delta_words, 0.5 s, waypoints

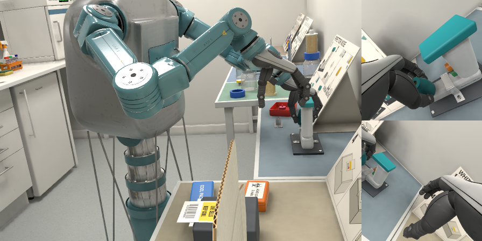R 222 258 936, 0 100 0, 99 0 -15, 80, tips 15 -1 125, 24 94 126, 7 94 126. L 341 380 1154, 0 100 0, -100 0 3, 30, tips 15 -24 124, 24 -69 125, 6 -69 125. Base. Camera 450, -3 29 96, 99 11 0

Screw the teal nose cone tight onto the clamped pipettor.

R right 0 tipaway 0 close 1t500501500i500500500m500500500 L left 1 down 1 away 1 cw 59 close 15t501480495i499509498m500509497 B500500500
